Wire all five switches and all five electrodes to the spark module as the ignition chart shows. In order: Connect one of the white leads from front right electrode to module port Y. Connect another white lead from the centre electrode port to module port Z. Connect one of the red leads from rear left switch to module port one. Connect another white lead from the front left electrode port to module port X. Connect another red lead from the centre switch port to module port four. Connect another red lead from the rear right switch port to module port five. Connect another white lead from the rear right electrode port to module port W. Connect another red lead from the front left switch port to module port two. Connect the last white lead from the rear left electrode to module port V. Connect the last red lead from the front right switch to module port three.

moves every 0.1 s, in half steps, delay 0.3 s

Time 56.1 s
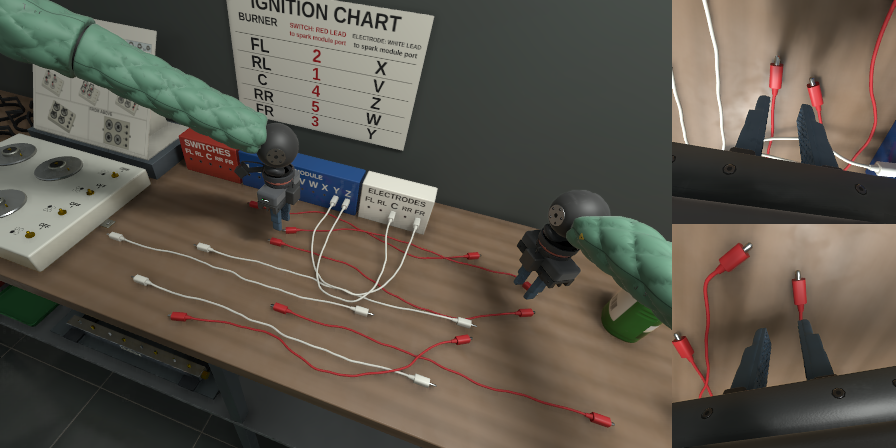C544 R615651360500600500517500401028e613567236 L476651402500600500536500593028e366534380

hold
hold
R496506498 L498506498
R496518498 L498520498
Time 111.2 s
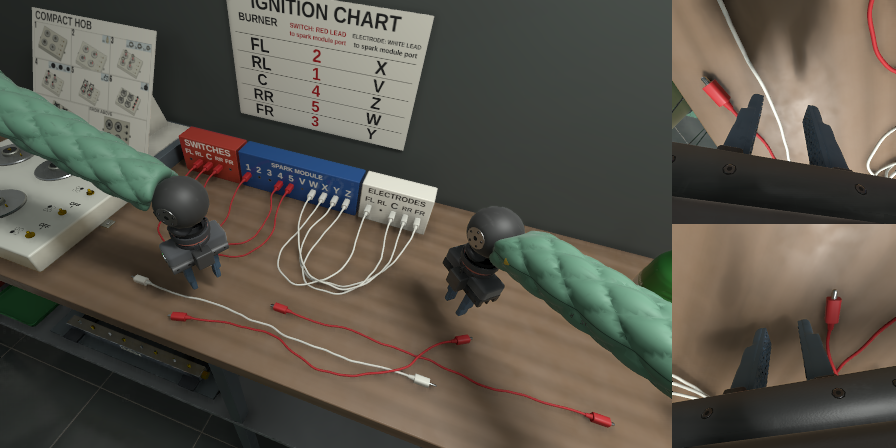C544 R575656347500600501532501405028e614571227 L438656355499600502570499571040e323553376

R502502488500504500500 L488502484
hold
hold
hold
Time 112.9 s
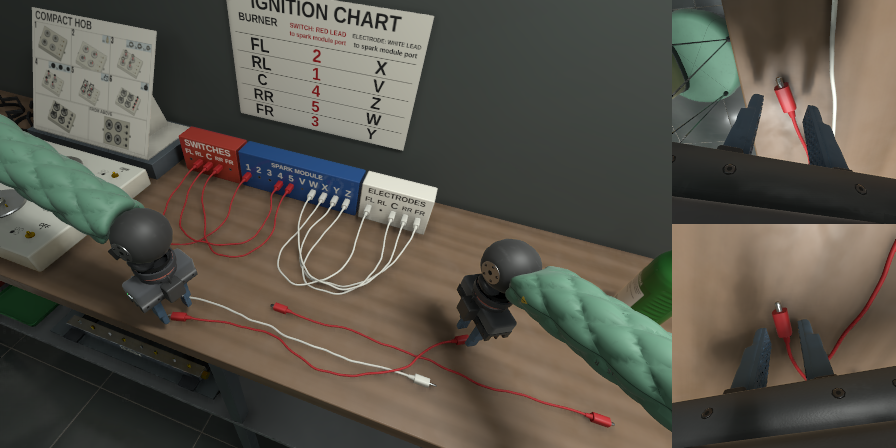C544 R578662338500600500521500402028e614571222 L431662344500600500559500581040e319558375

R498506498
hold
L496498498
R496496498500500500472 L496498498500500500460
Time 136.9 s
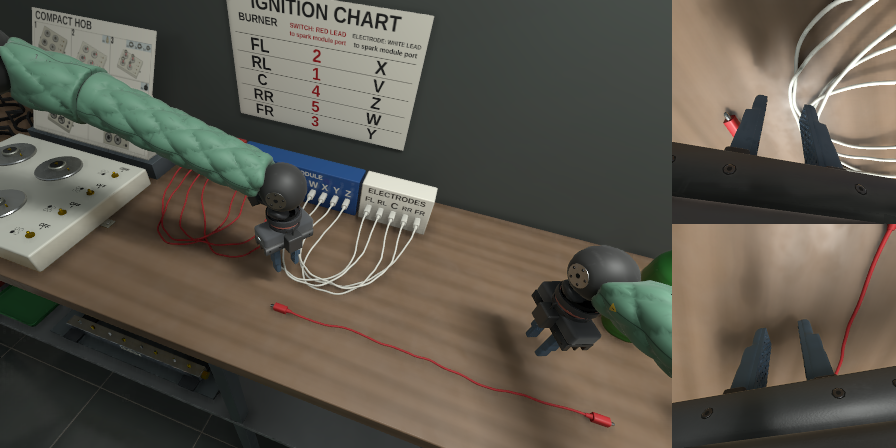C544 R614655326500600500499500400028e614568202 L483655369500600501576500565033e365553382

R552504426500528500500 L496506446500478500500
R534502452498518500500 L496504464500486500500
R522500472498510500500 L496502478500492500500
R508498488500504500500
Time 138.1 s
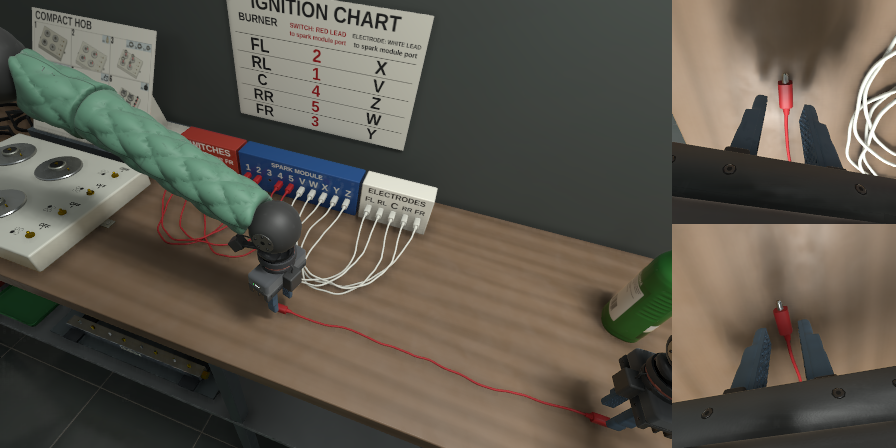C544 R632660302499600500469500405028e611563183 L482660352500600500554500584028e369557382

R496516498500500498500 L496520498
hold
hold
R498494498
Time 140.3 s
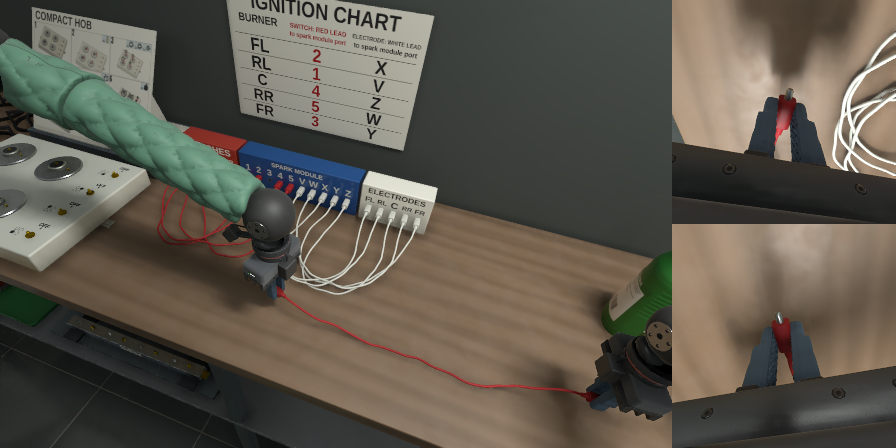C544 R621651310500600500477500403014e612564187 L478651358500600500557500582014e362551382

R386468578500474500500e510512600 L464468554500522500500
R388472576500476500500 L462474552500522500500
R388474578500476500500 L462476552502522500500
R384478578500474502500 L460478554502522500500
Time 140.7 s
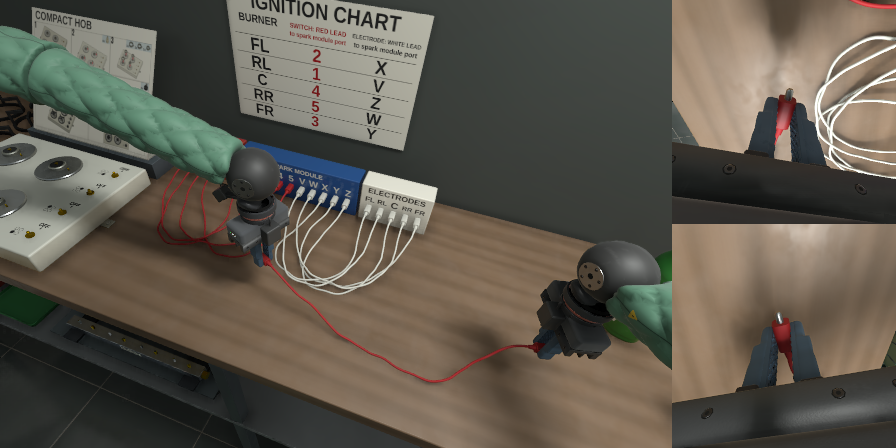C544 R597642328501600500496500400014e614565203 L471642370500600499570500572014e351545381

R384482580500472500500 L460482556502522500500
R388486582500472500500e485514628 L462486556500522500500
R388488584500472500500e477508636 L462488558500524502500
R390490584502474500500e471508632 L464492558500524500500
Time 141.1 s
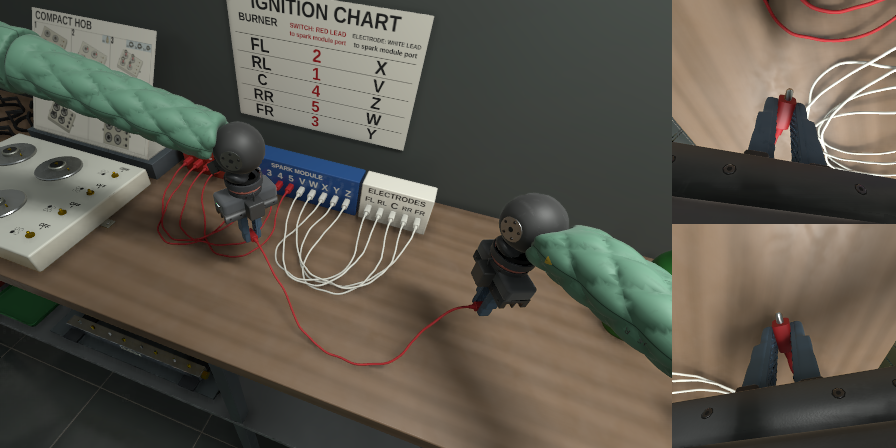C544 R573638345501600500516500401014e614568226 L463638382500600500581500559014e341544379

R388492586502472500500 L464494560502524500500
R390496584500472500500 L464496558502524500500e486506498
R392496584500472500500 L464496560502524500500
R390500586502472500500 L464500562500524500500
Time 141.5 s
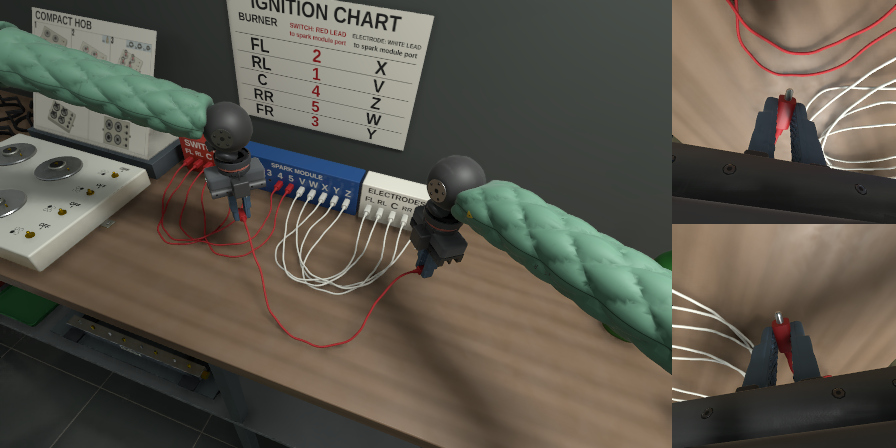C544 R548637364501600500536500407014e609569253 L455637395500600500590500543014e334545378

R392502586502472500500 L466504562500524500500
R390504590502470500500e423510630 L466504564502526500500
R394506588502470500500 L466506562502526500500
R394506588502470500500 L466506562502526500500e508518504
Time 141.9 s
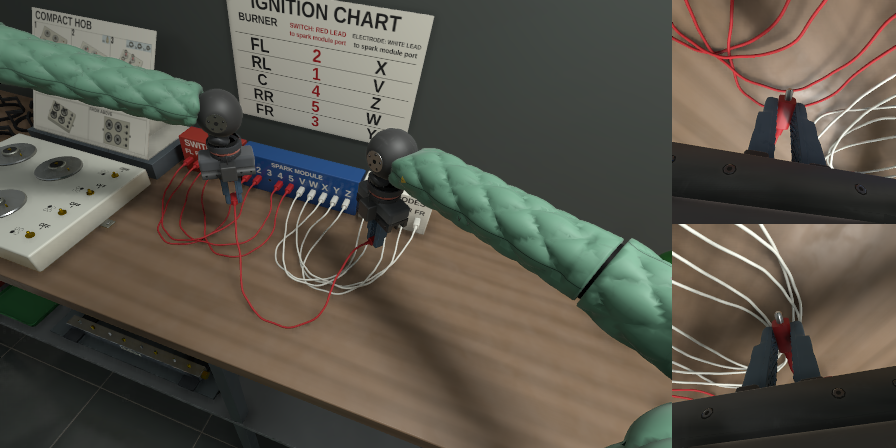C544 R525637384501600500556499417014e597572280 L448637409500600500597500525014e329546377

R392508590502470500500 L466508564502526500500e508520504
R396510588502472500500 L468510564500524500500e514524506
R396512588502470500500 L468512566500526500500e514528506
R396514592502468500500 L468514568502526500500e520530508
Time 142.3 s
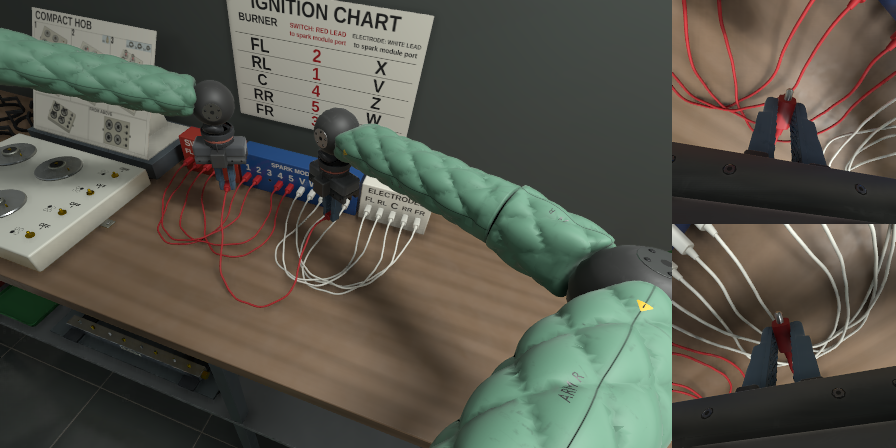C544 R501640404501600500573500432014e579573304 L440640424500600501600500506014e327548377

R400516590502470500500 L470518566502524500500e522534508
R400518590502470500500 L472518566502526500500e526532508
R408522586502472500500 L474522562502524500500
R420528578502476500500 L478528556502522500500
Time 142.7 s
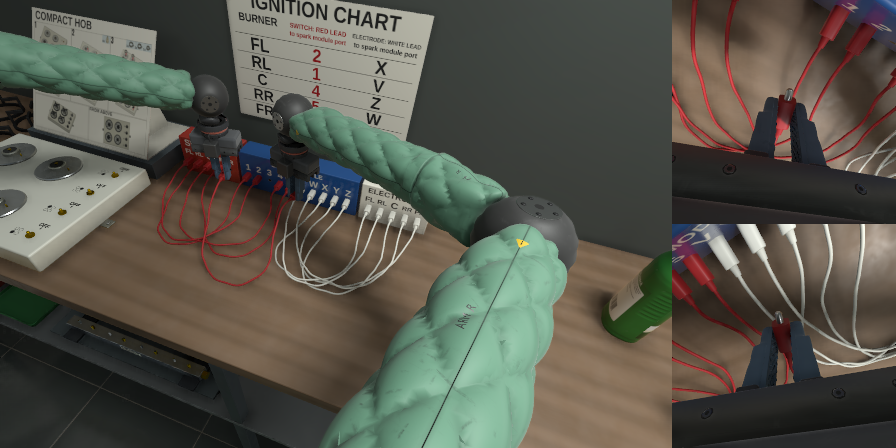C544 R478644424500600500587500450014e556575324 L433644439500600501599500486014e327552377

R444534560502482500500 L488534544502516500500
R472540538502490500500 L496538530502508500500
R494536520 L502534516502504500500
R504526508 L506524508
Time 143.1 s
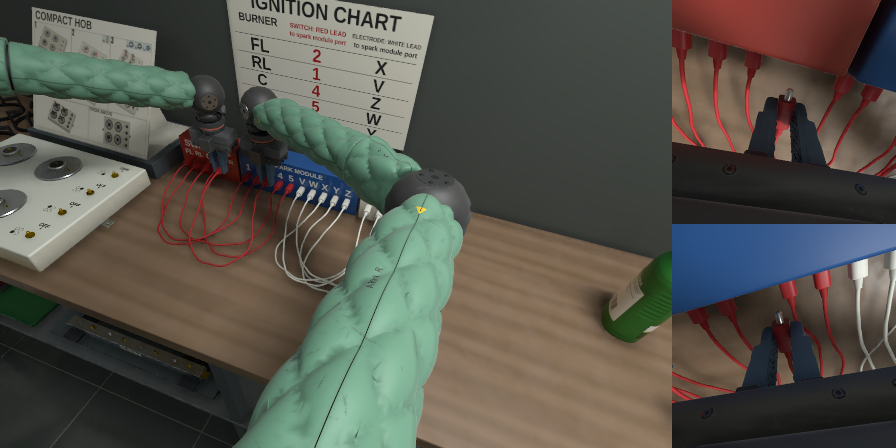C544 R460650441501600500594499467014e533579336 L428651452501600501596500470014e330558378

R508512500502500500500 L504512500
Le528512506
R500498498
hold
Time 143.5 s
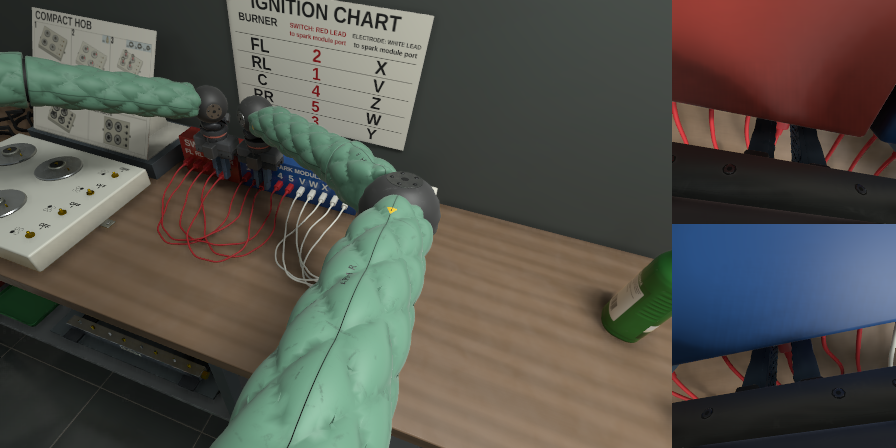C544 R459657445500600501595500468014e529582338 L429657455501600502595500469014e332561379

hold
hold
R504496496 L504496498
R506496496 L508494498
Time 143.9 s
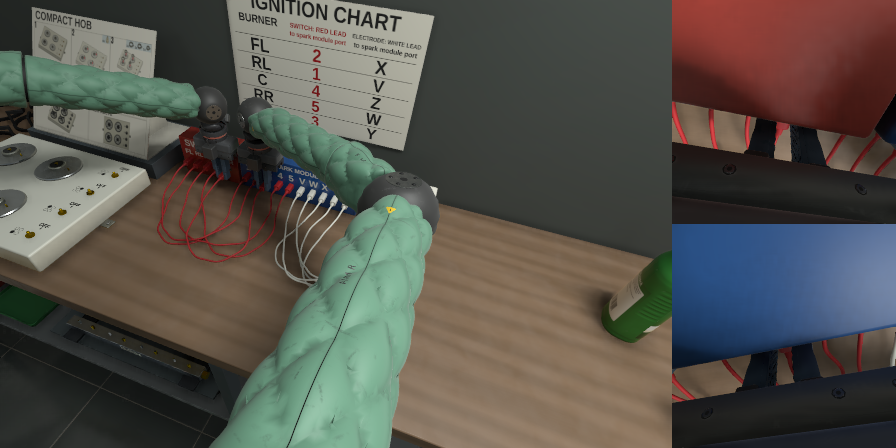C544 R459657445501600501595500469014e528582338 L428657455501600502595500469014e332561379

hold
hold
R502496496
hold
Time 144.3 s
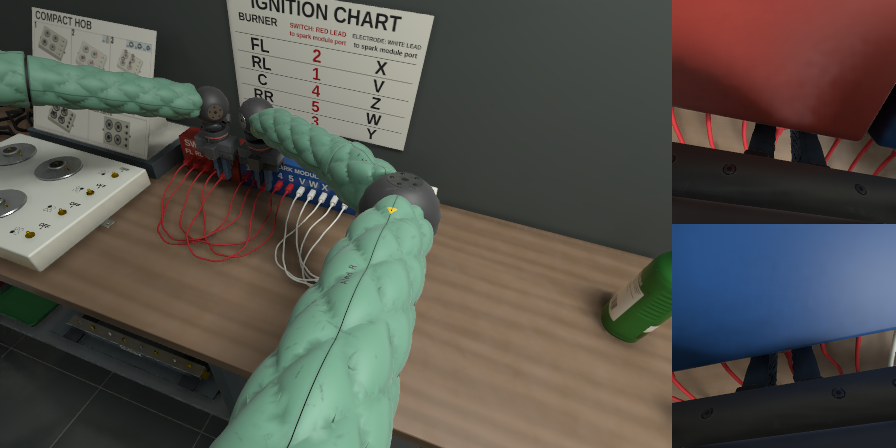C544 R460657445500600501595500469014e529582338 L429657455501600502595500469014e333561379

hold
R502496500 L502496500
R504494504 L504496504
R506494506 L504496508
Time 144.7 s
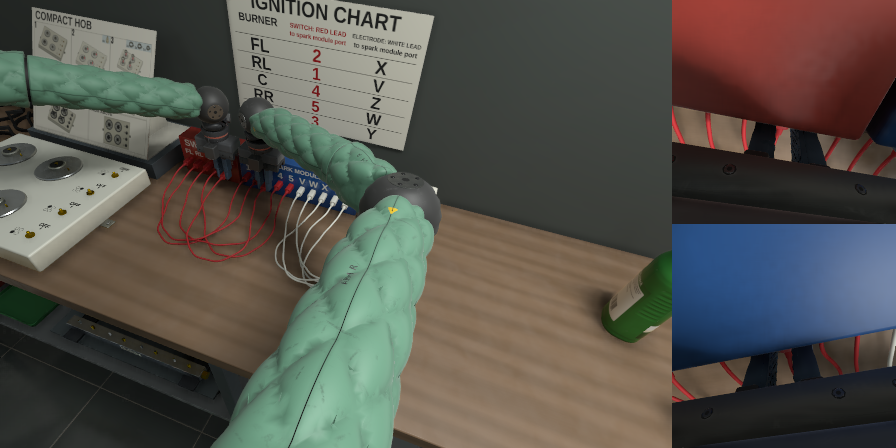C544 R460657445501600501595500469014e529582338 L429657455501600502595500469014e333561379

R506496508 L504496508
R506496512 L506496512
R506496516 L508496516
R510494520 L508494520500500500500
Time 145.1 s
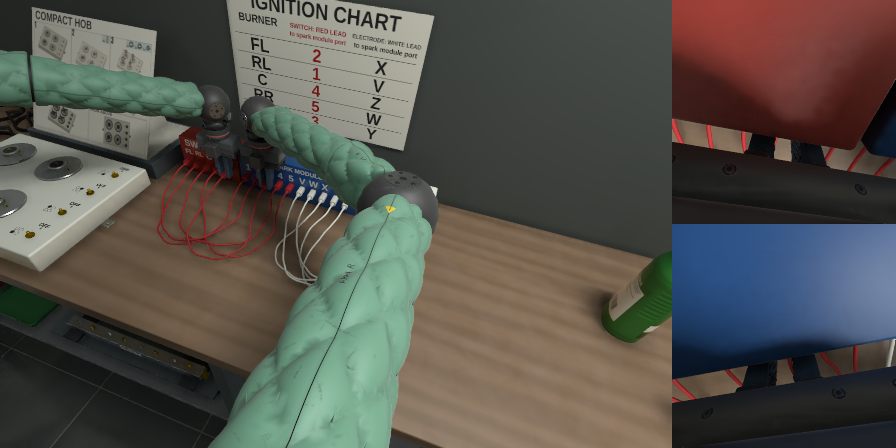C544 R461657447500600501595500469014e528581338 L430657457501600502595500469014e335561379

R510494520 L508496520
R510494516 L508496518
L506496518
R506496510 L504496510
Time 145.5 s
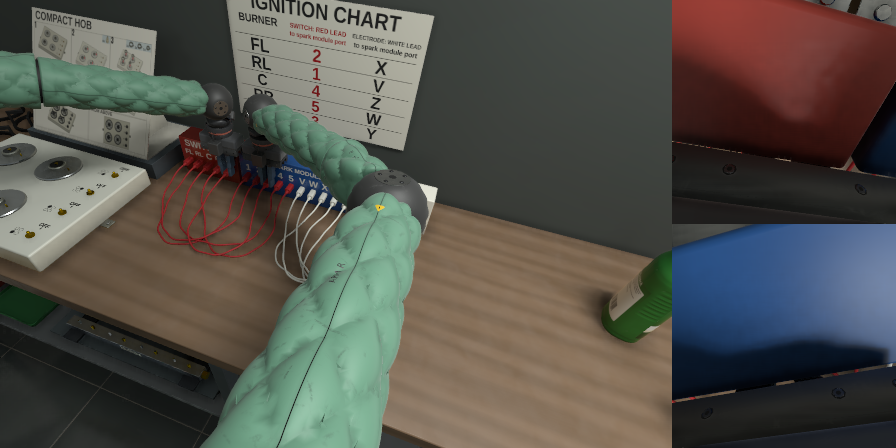C544 R461657449500600499595500469014e524582339 L431657459500600499595500469014e338563380

R502496500 L500496502
R502496496 L500496498
hold
hold
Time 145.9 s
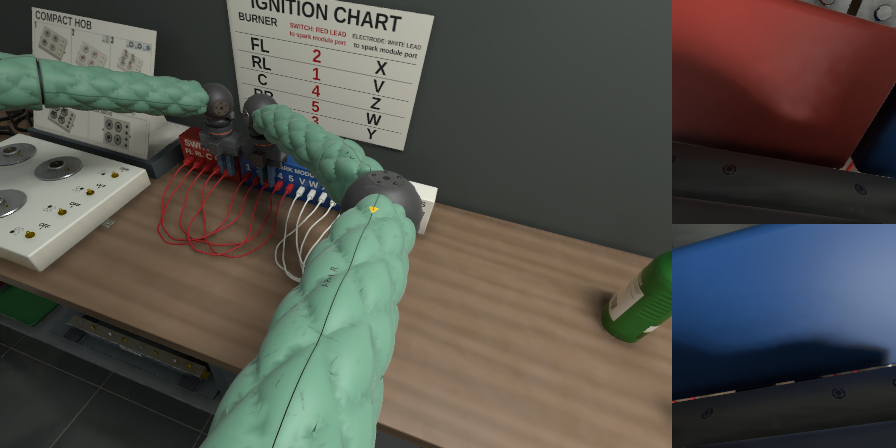C544 R461657449500600500595500469014e524582339 L431657459500600500595500469014e339564380

R504494500502500500510 L502496502504500500510
R504494502502500500505 L502494502502500500505
hold
hold
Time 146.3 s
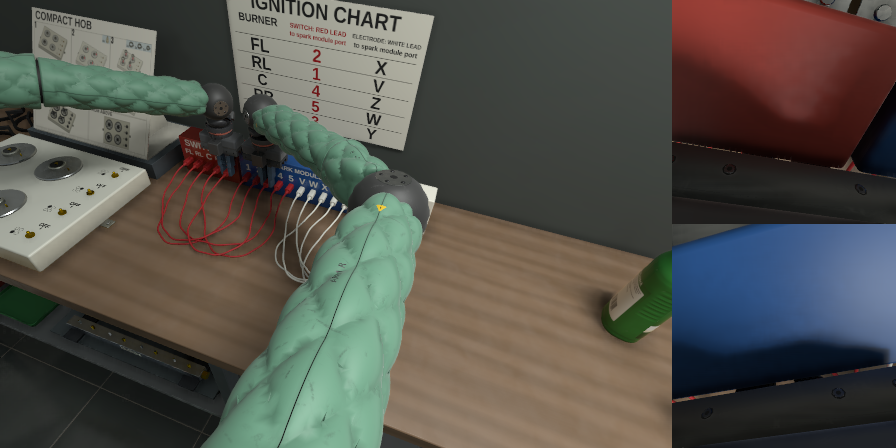C544 R461657449500600500595500469014e525582339 L431657459500600500595500469014e337563380

R502494492
R502490492 L500492494
R500482492 L500482492502500500500
R500470492 L500470492
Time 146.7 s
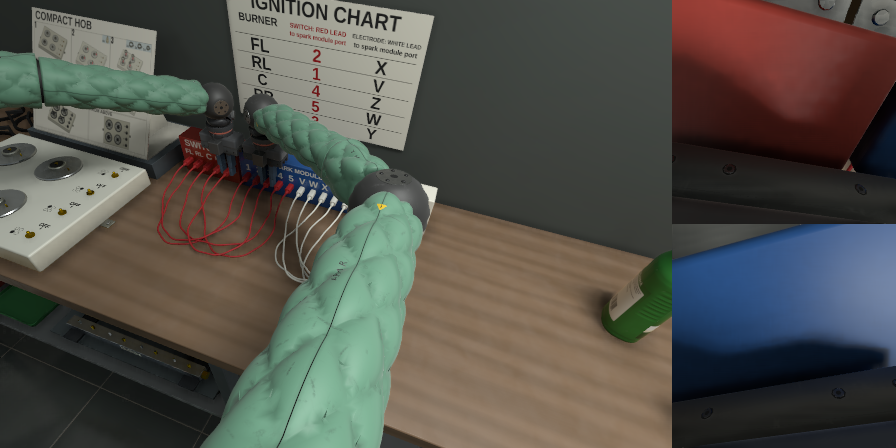C544 R462657450500600501595500469019e525581339 L431657460500600500595500469019e337563380

R500446488 L496446490e512486504
R502420482500500500521 L490420486500500500521e502470500
R504400470 L482398478e490462498
R508394458498500500500 L474394468e476462492
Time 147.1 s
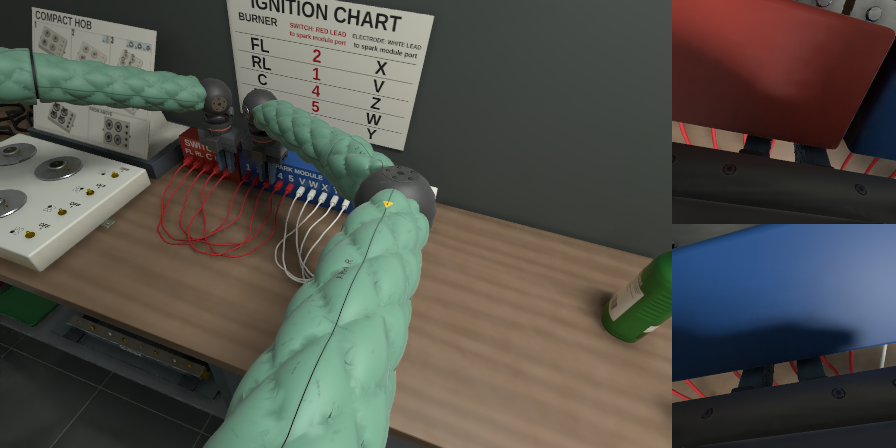C544 R462651448500600501595500469019e528578338 L430651459501600501595500469019e335559379

R508394454 L470394466498500500500e474462490
R510400454 L468400466
R510416460 L470416472498500502500
R508434468 L478436478
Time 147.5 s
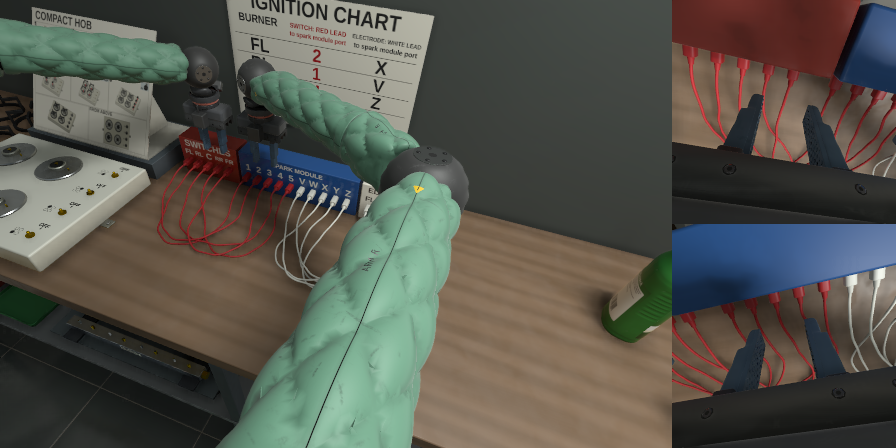C544 R463629441500600501595500469040e537568336 L425629453501600501595499469040e325547376

R506456478 L488454484
R504472486498500502500 L492472490
R502486492 L496486494
R502492494 L500492496
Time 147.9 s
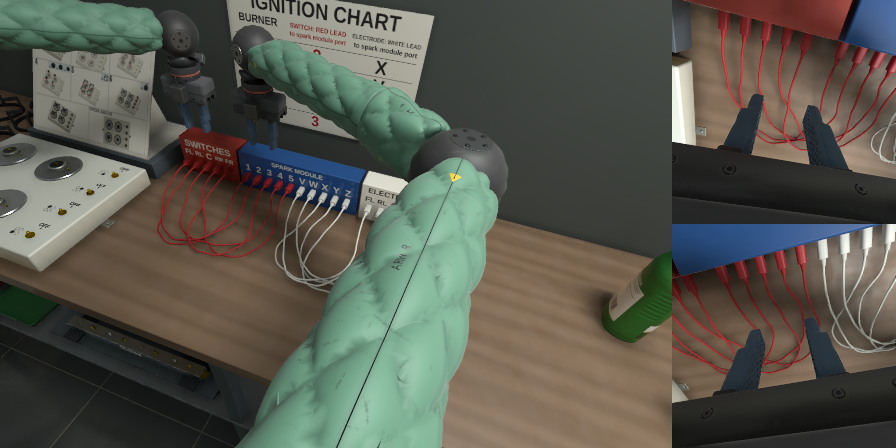C544 R464614434500600501595500469040e543561333 L419615448500600501595500469040e317541373

hold
hold
hold
hold
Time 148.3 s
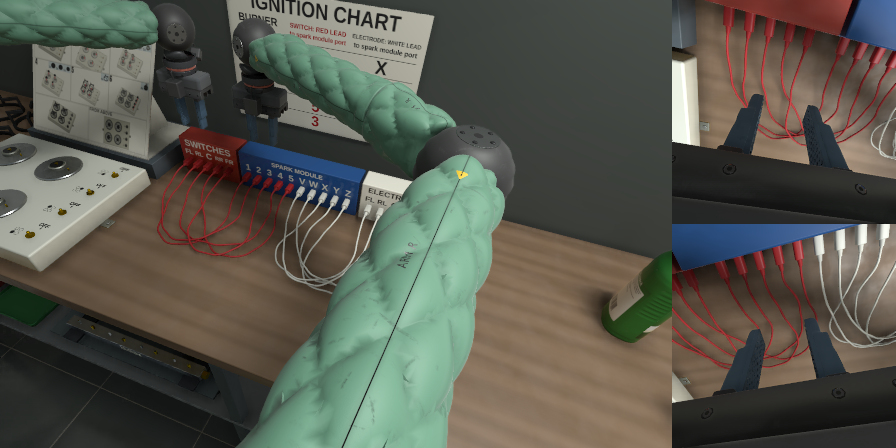C544 R464613433500600500595500469040e544560332 L419613448500600500595500469040e317540372

L500496496
R500498496 L500496494
hold
hold
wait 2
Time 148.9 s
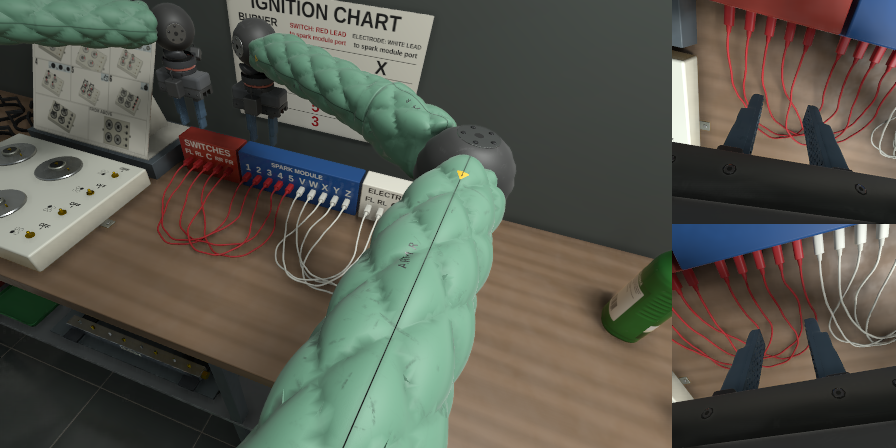C544 R464613433500600500595500469040e544560332 L419613448500600500595500469040e316540372

hold
hold
hold
hold
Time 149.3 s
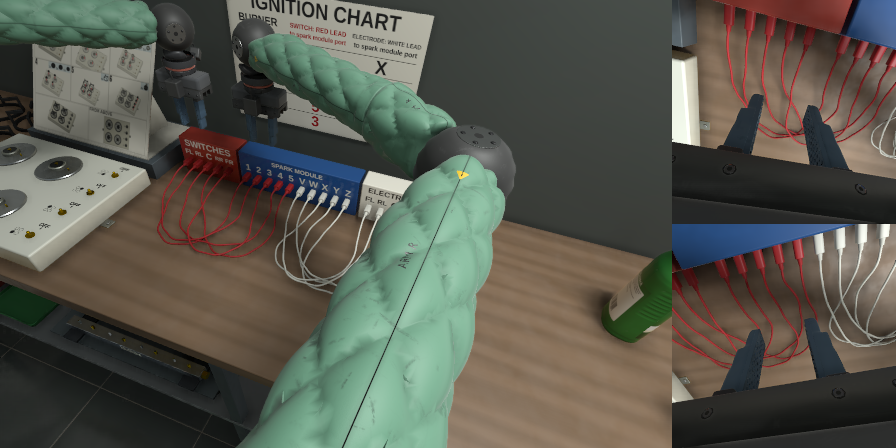C544 R464613433500600500595500469040e544560332 L419613448500600500595500469040e316540372

hold
hold
hold
hold
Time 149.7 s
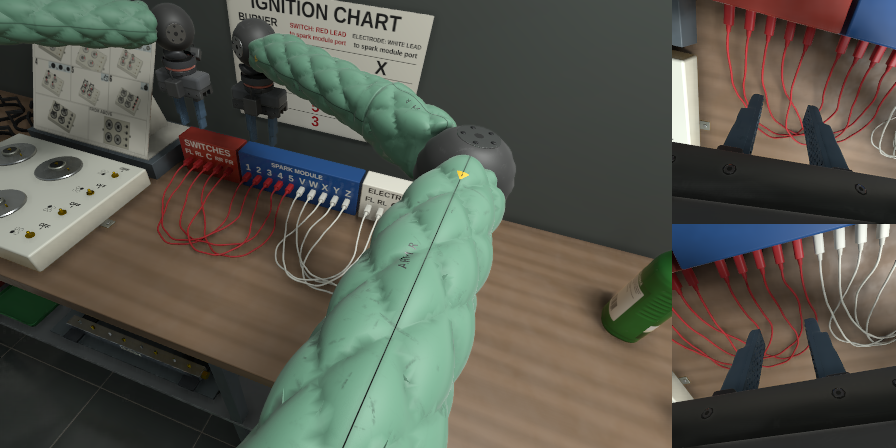C544 R464613433500600500595500469040e544560332 L419613448500600500595500469040e316540372

done
